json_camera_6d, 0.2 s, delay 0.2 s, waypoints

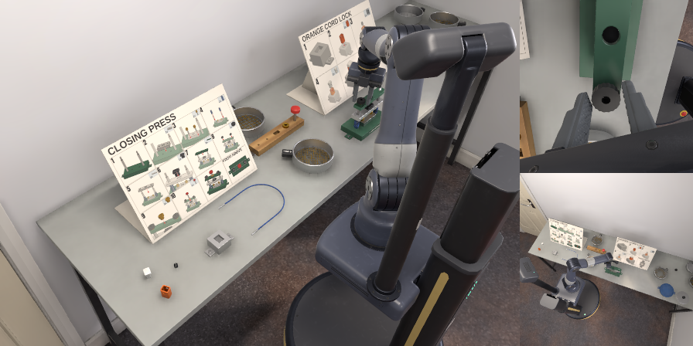R 341 -248 1547, 0 71 71, 92 28 -27, 35. Base. Camera 1060, 0 -71 -71
{"arm": {"position": [0.341, -0.248, 1.547], "rotation": [0.389, -0.650, 0.653, 0.921, 0.278, -0.271], "gripper": 0.035}, "base": [0.000, 0.000, 0.000]}

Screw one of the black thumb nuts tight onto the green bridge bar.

{"arm": {"position": [0.341, -0.247, 1.547], "rotation": [0.208, -0.694, 0.690, 0.978, 0.151, -0.143], "gripper": 0.035}, "base": [0.000, 0.000, 0.000]}
